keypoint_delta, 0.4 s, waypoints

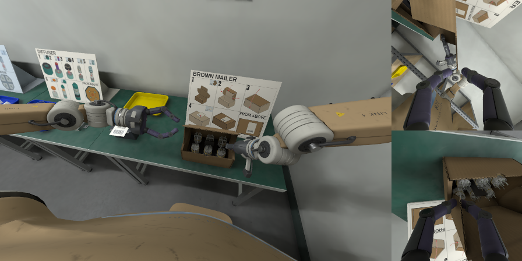R 153 469 270, -16 84 51, -96 -25 11, 0, tips 0 -7 145, 0 7 146. L -70 333 281, 98 18 -4, 15 -67 73, 18, tips 0 17 146, 0 -17 147. Base. Head 12 52. Camera 591, 0 79 61, 100 0 0

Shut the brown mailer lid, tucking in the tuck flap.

R500500500499500499499500499t500521488i500466477 L512502498500500500500500500t500499500i500500500 B500500500 E500499
